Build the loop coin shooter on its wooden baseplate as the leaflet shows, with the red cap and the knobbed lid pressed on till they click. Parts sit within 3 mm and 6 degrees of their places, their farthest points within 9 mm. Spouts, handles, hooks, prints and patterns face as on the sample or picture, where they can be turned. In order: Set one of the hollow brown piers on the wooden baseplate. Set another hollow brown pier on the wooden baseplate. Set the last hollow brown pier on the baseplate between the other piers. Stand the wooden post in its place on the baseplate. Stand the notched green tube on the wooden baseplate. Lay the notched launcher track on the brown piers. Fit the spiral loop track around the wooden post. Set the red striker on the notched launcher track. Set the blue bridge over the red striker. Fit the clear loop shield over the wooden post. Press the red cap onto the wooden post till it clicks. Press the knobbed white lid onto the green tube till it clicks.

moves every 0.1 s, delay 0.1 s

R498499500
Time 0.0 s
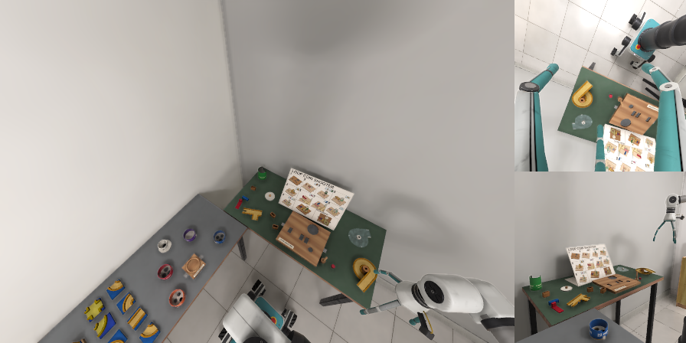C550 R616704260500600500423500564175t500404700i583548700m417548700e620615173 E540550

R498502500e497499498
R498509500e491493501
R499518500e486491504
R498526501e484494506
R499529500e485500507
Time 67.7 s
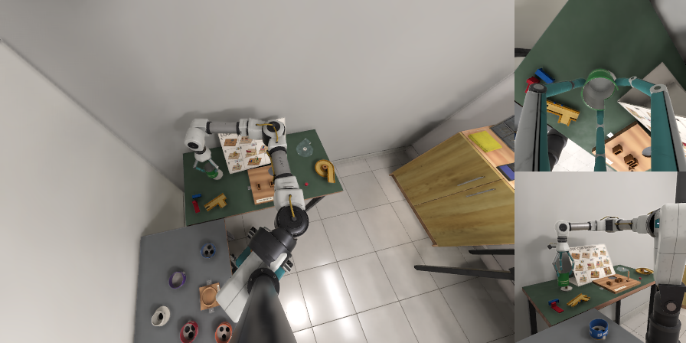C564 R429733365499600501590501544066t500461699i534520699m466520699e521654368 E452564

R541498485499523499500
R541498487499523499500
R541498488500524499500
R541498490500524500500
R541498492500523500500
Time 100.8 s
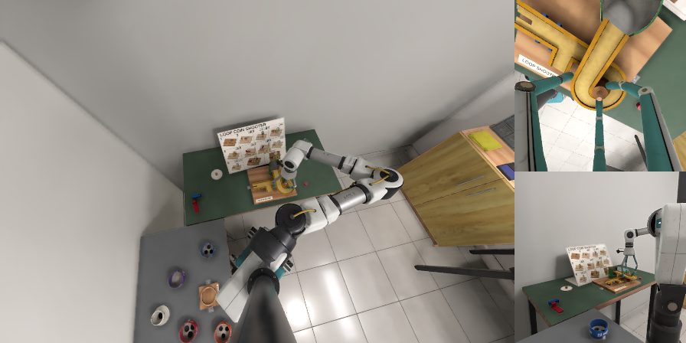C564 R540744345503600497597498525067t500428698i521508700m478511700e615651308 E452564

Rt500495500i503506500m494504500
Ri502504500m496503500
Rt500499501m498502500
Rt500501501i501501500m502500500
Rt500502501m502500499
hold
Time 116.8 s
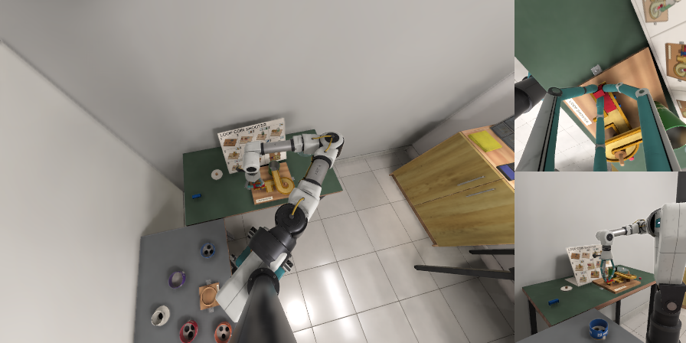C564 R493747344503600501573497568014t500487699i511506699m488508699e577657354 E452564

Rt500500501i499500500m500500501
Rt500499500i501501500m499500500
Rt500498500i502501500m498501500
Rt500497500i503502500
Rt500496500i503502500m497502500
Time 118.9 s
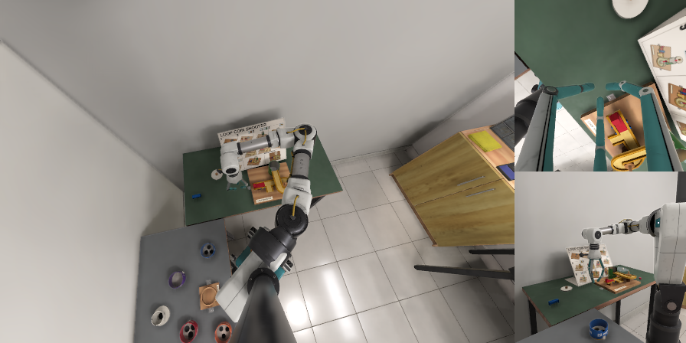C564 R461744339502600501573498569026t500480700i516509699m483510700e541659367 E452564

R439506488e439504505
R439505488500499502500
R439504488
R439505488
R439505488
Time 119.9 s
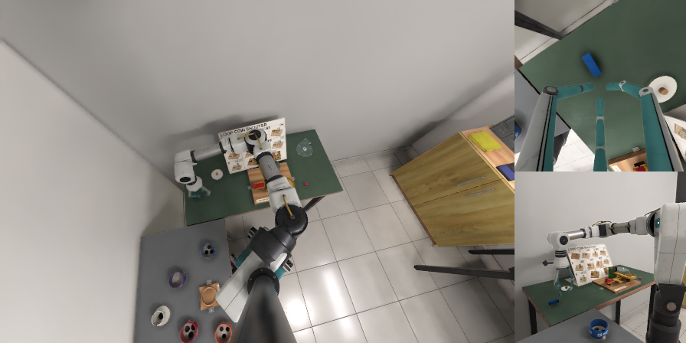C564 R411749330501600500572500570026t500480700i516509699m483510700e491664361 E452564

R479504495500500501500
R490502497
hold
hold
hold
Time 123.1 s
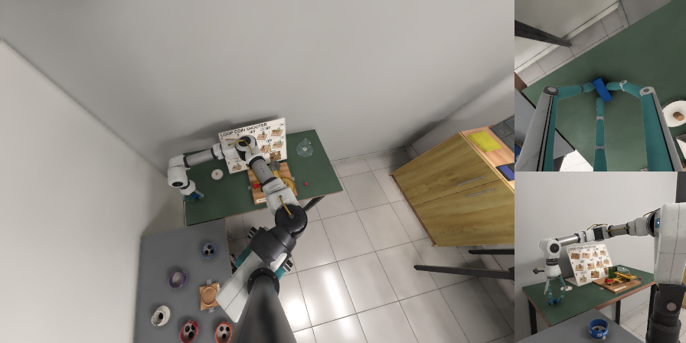C564 R404758329500600500571501570026t500481700i517510700m484509700e487669359 E452564

Rt500503499i495497499m503499499
Rt500504499i494496499m504499499
Rt500504498i494496498m505499498
Rm506499498
hold
hold
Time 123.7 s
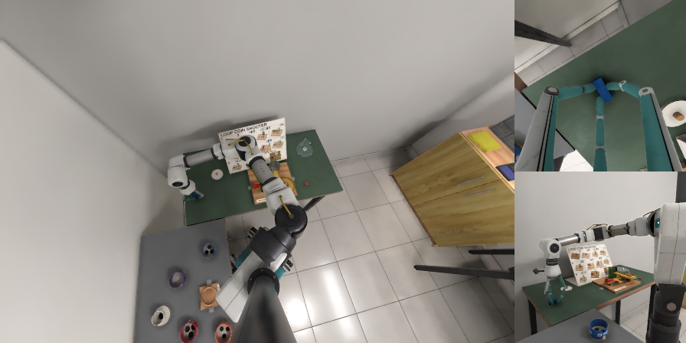C564 R404758329500600500571500570022t500484699i517510700m486508699e487669359 E452564

R501493499
R504487499500501500500
R514481501500506500500
R526479503500512500500e524487512
R538481505500517500500
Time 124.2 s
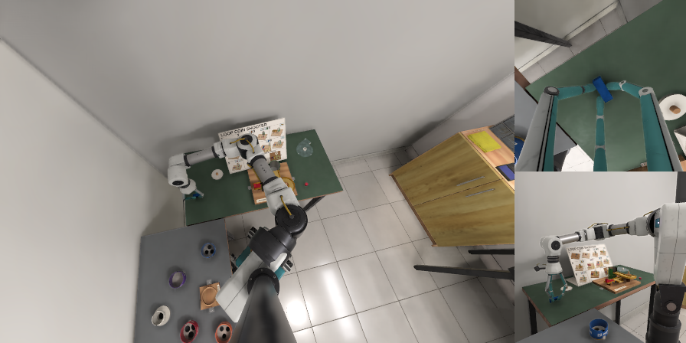C564 R408753330499600500576501565022t500484699i517510700m486508699e491666361 E452564

R545484506500520500500
R548487507500522499500
R549488507500523499500
R550489507500523499500
R550489507500523499500
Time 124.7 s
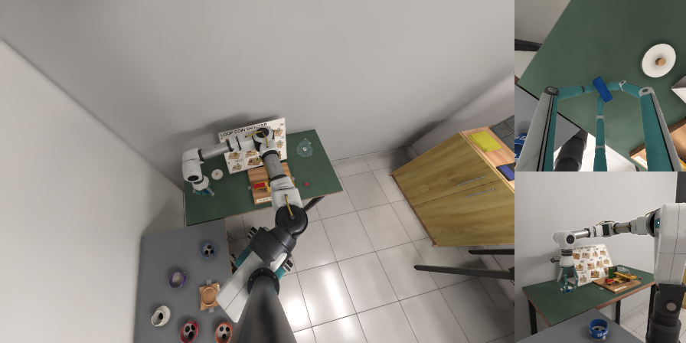C564 R428747333499600500593501538022t500484699i517510700m486508699e510662367 E452564

R550489507500522499500
R550489507500522500500
R550489506500522500500
R550489506500523500500
R549489506500523499500
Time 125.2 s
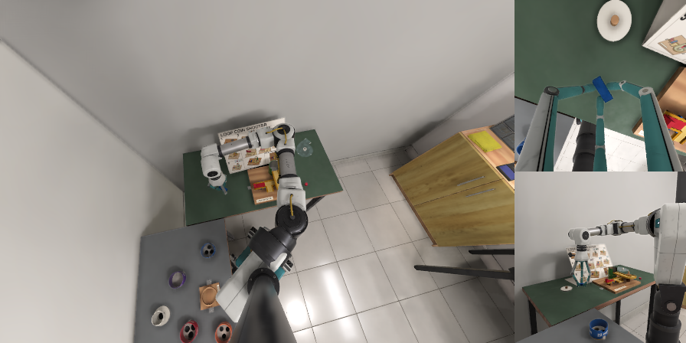C564 R450743337499600500600501505022t500484699i517510700m486508699e533660368 E452564

R549489507500523499500
R549489507500522499500e556491490
R550489507500522499500
R549490506500523499500
R549491506500523499500
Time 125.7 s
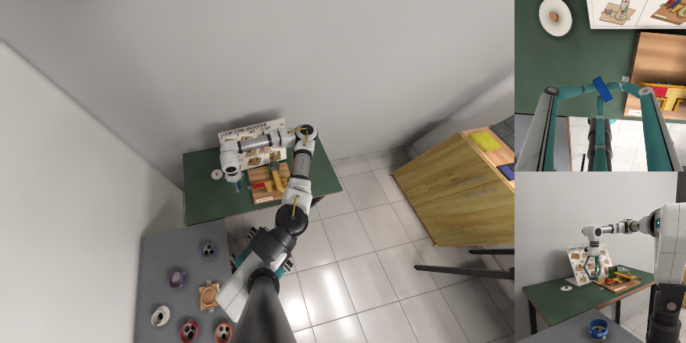C564 R473738341499600501594501467022t500484699i517510700m486508699e556657364 E452564

R549492507500523500500
R550493507500522500500
R550495506500522500500
R549499506500522499500
R545506506500521499500
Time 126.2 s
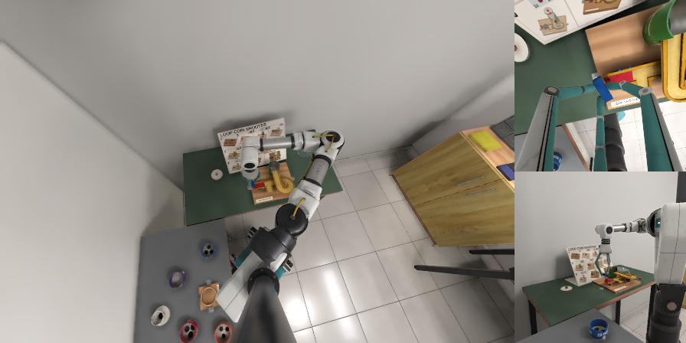C564 R492737344499600501580501440022t500484699i517510700m486508699e581656352 E452564

R540512505500519499500
R528517503500513499500
R516518501500507499500
R506513500500503500500
R502506500500501500500
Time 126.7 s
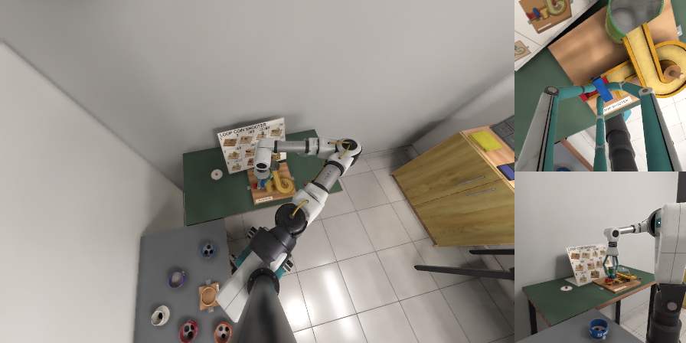C564 R504743346500600500568500426022t500484699i517510700m486508699e591655343 E452564

hold
hold
hold
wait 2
R496500498500500496500
R494502498500500492500
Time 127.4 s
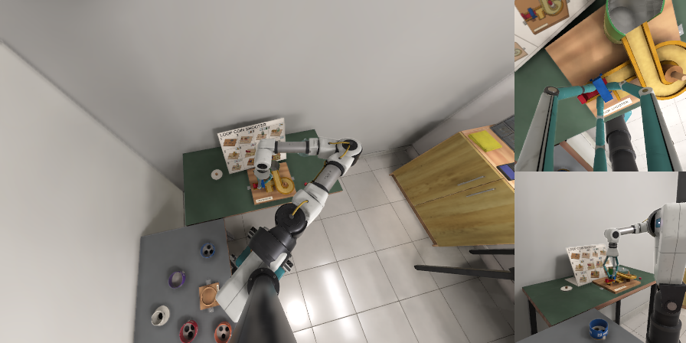C564 R503744346502600500567499426022t500484699i517510700m486508699e590655344 E452564

R493505498
R496508499
R500508498501500498500
R501508498
R500508498
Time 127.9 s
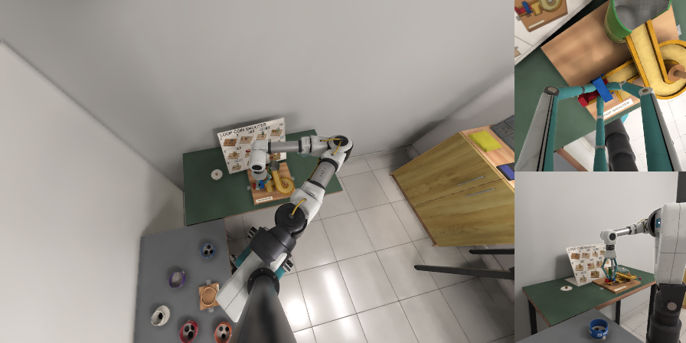C564 R503748346508600501567495426022t500484699i517510700m486508699e584656349 E452564

R500507499
R500504499
Rt500498502i497498499m498501501
Rt500499501i495497498
Ri494496498
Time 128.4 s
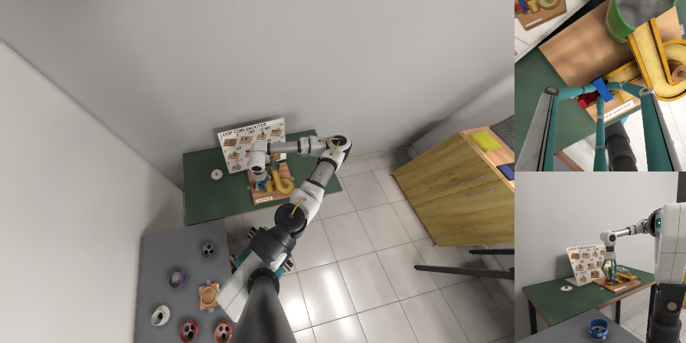C564 R503748346508600501567496426023t500484699i518511700m486508699e583657350 E452564

Rt500498502i493495498m498501502
Rt500494501i498498499m495503501
Rt500495500i501500499m496502500
Rt500497499i503501499m497502499
Rt500496500i503501499
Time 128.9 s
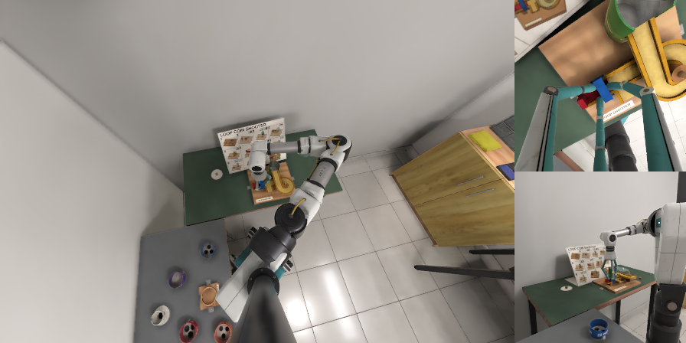C564 R503749346508600501567495426025t500484697i519511700m485508698e583657350 E452564

Rt500494501m496504501
Rt500492502i500499500m494505502
hold
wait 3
R500494499t500492502i499500500m493503502
R501487499500500501500t500489503m489505503
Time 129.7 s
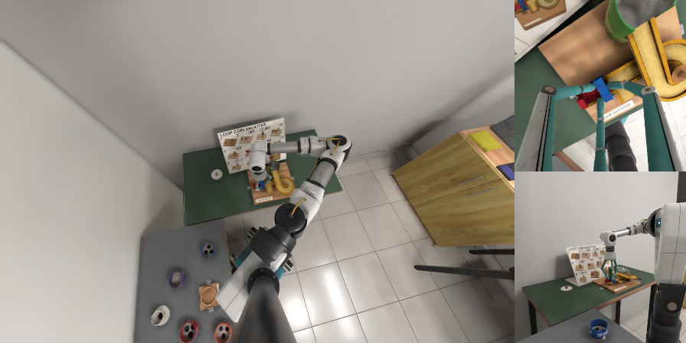C564 R503748346508600501567495426031t500479698i520511699m481511698e583657350 E452564

R505482500500500503500t500489503m490504503
R511483500500500505500t500499501m499500501
R513492500500501506500t500504499m504498499
R511501500500500505500t500506499m506497499
R507507500500500503500
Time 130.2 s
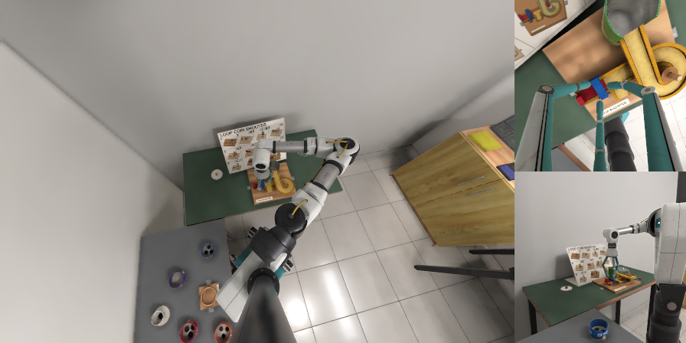C564 R506744347501600501567500426037t500474700i519511699m477513700e592654343 E452564

R502509499
R500509499
R500509499
hold
R501509499m497500502
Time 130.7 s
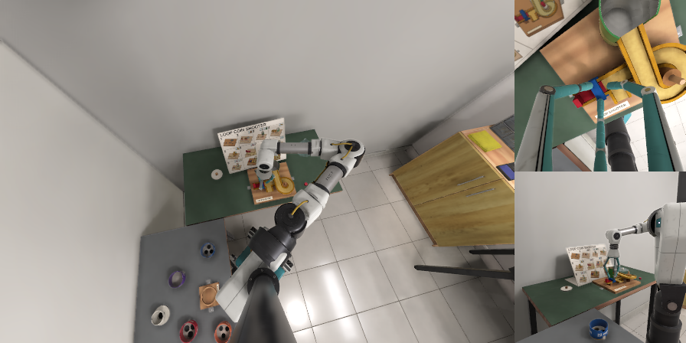C564 R506746348499600501567501426033t500476699i519511699m480512698e593654342 E452564

Rt500498501m496500503
Rm495499503
Rt500497502m495498503
R501507500m496499502
R501501500t500499500m499500501
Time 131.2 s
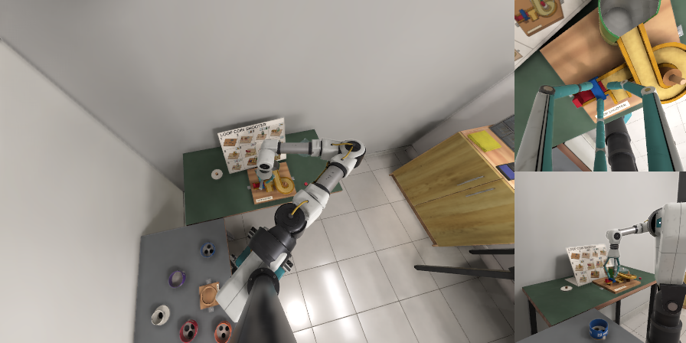C564 R507746348499600501567501426034t500476699i519511699m480512699e594654342 E452564

R501493501m500501500e503502498
R504480503e509502493
R508468505t500501500i502501500
R516463510500499500500i502502500m499500500
R525467515500498500500t500500501
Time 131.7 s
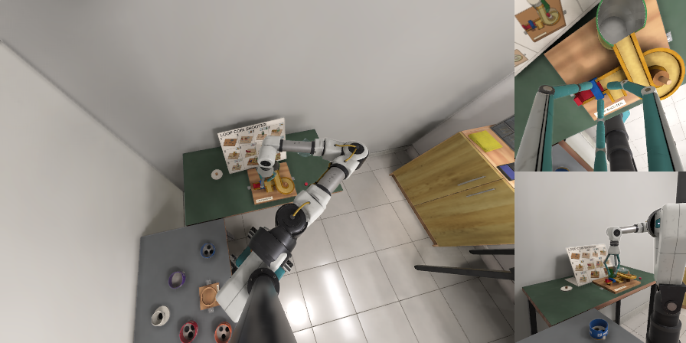C564 R509737349500600501568500426035t500476699i521511699m480512699e597654338 E452564

R533475522500497500500t500499500
R538482526m499500501e525499467
R542489529500497499500e523500468
R544494531500497500500e520501469
R547499533500496500500e519499470
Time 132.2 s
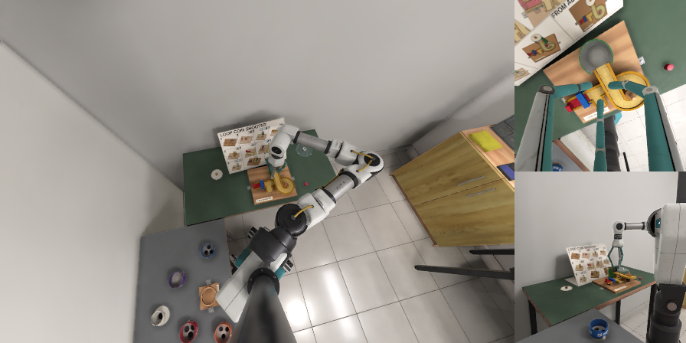C564 R526730361500600500571500429037t500475699i521512699m479512700e607653324 E452564

R548503534501497500500e516499473
R549506535501496499500e512499479
R549508536501496499500e509500483
R549509537501496500500e505500489
R549511538500497500500e504501492
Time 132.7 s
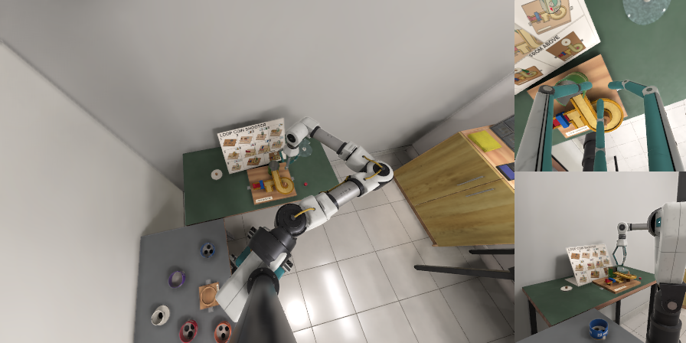C564 R546733377500600500575500433037t500475699i521512699m479512700e612653315 E452564

R547512540501497500500e499501501
R545513541501497499500e497502506
R542514543501496499500e494503512
R540515544501496500500e490504519
R538517546501496500500e487505524
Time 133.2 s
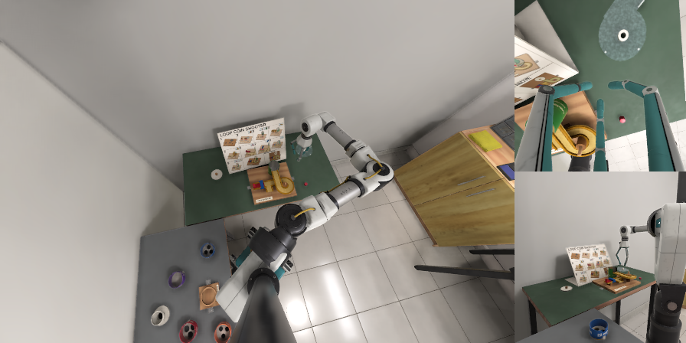C564 R566739395499600500578500437037t500475699i521512699m479512700e610654318 E452564

R536518547501497499500e484504527
R532518546501497499500e481506531
R527519541501497499500
R519518531
R512516519
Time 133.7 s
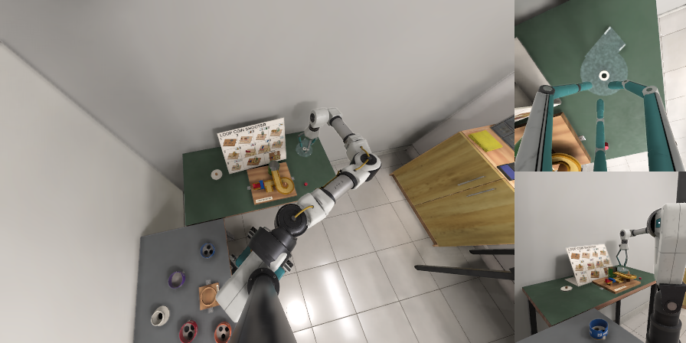C564 R579748414499600499581500441037t500475699i521512699m479512700e603656329 E452564

R506510508
hold
R500500499
hold
hold
hold
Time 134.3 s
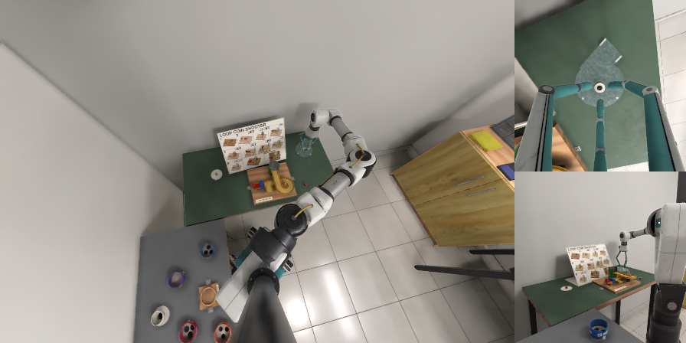C564 R581751417500600500581500441037t500475699i521512699m479512700e601656331 E452564

hold
hold
R499498497
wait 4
R499503498500499500500
R498507498
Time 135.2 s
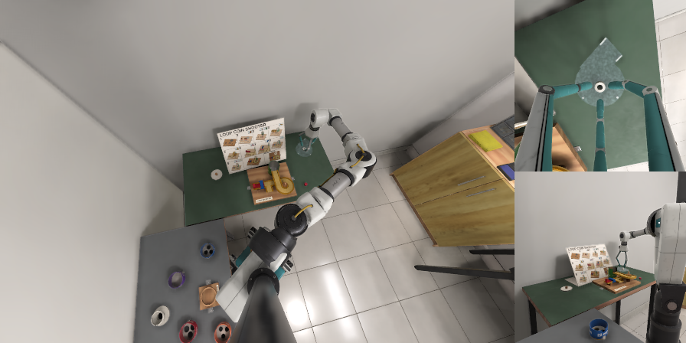C564 R581751416500600500581500441037t500475699i521512699m479512700e602656330 E452564

R498512498
R499513499
R499512499
R499509499
R499505498
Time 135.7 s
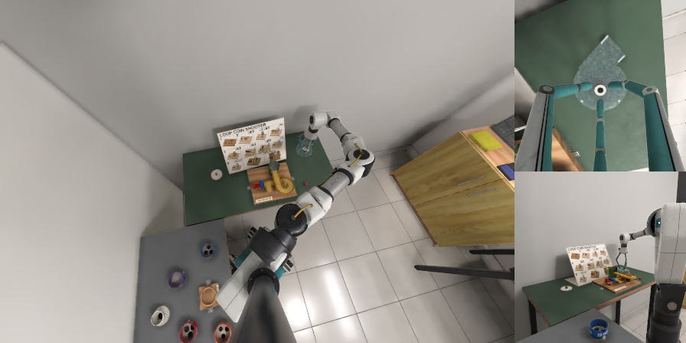C564 R580757416500600500581500442037t500475699i521512699m479512700e600656332 E452564

hold
Rm499500500
hold
Rm498501500
Rt500502500i499499500m501499500
Rt500508500i494496500m506497500
Rt500501500i499499500m501499500
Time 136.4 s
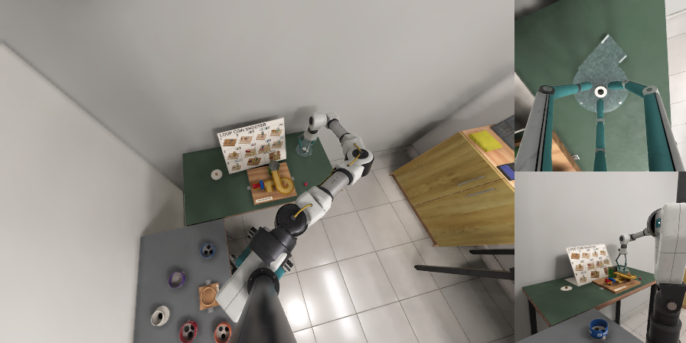C564 R580758416500600500581500442033t500478699i520511699m480511699e600656332 E452564

Rt500505498i493496498m507496498
Rt500508498i489494497m511494497
hold
Ri493496498m507496498
R500493498i493496498
